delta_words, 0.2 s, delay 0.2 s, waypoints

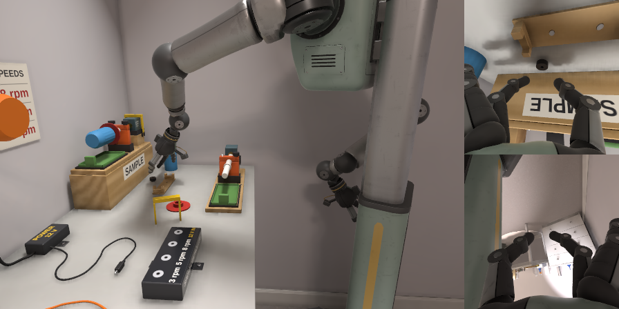R 491 524 957, 60 78 -20, 46 -14 88, 25, tips 0 -22 145, 23 102 129, 0 21 146, -23 101 131. L -314 357 1097, -49 85 19, -31 3 -95, 40, tips 0 30 145, 23 -102 129, 0 -28 147, -23 -103 129. Base. Camera 1241, 0 27 96, 100 1 0

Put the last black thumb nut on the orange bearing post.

R right 0 tipaway 0 open 1t500500500i500499501m500501500r500502498 L right 0 tipaway 0 open 1t500500500i500500500m500500500r500500500 B499500500
